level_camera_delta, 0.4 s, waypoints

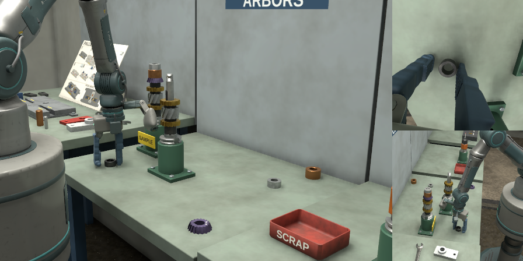R -248 460 1359, 3 100 1, 95 -3 31, 49. Base. Camera 473, 0 26 97, 100 0 0

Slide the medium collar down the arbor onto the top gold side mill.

R500500499500500500460 B500500500
